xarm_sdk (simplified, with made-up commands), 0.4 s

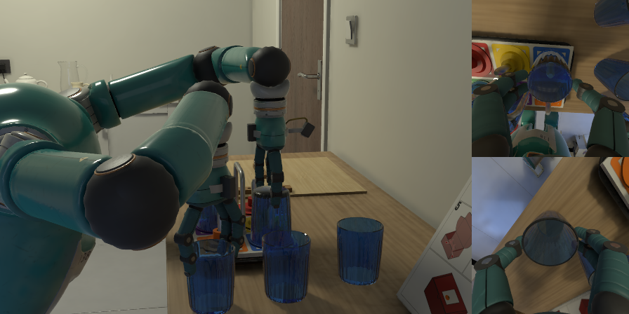R 356 -237 87, -1 0 -100, 70 71 0, 73, tips 0 -46 146, 12 44 147, -12 44 146. L 487 -48 127, 1 1 -100, 2 -100 -1, 67, tips 0 42 145, 12 -43 147, -12 -41 147. Base. Camera 296 -1071 436, 12 97 -22, 99 -12 -1
right.set_servo_cartesian([356.3, -237.0, 86.9, -179.8, -0.4, 135.5])
right.set_gripper_position(492)
right.move_thumb(0.0, -46.3, 145.6)
right.move_index(11.5, 43.8, 146.6)
right.move_middle(-11.5, 43.7, 146.5)
left.set_servo_cartesian([486.9, -48.4, 126.7, -179.6, -0.7, 1.1])
left.set_gripper_position(453)
left.move_thumb(0.0, 42.3, 145.3)
left.move_index(11.5, -42.5, 146.5)
left.move_middle(-11.5, -41.5, 146.6)
base.move(0.0, 0.0, 0.0)

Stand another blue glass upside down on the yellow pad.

right.set_servo_cartesian([356.2, -237.1, 87.8, -179.8, -0.4, 135.5])
right.set_gripper_position(368)
right.move_thumb(0.0, -24.8, 142.6)
right.move_index(11.5, 26.5, 144.4)
right.move_middle(-11.5, 25.9, 144.5)
left.set_servo_cartesian([484.8, -42.2, 159.2, -183.5, -0.8, 1.1])
left.set_gripper_position(521)
left.move_thumb(0.0, 47.6, 145.3)
left.move_index(11.5, -46.5, 146.5)
left.move_middle(-11.5, -47.0, 146.6)
